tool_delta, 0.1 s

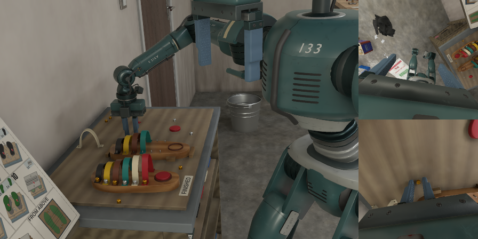R -208 571 1297, 0 100 0, 98 0 -17, 22. L 61 162 603, 0 100 0, -50 0 87, 110. Base. Camera 605, -3 38 93, 100 7 0

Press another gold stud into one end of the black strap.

R500500508500500500500 L500500500 B500500500
